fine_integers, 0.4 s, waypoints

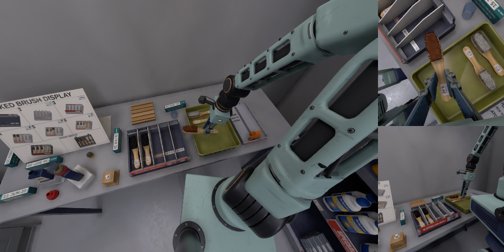R 338 96 120, -1 24 -97, 100 2 -1, 21. Base. Camera -11 142 695, 53 6 -85, 11 -99 0
33845,9612,11976,-20702,-21031,-2517,2062,0,0,0

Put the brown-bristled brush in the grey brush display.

32731,19138,13171,-25320,-16137,-2652,1478,1,7,1
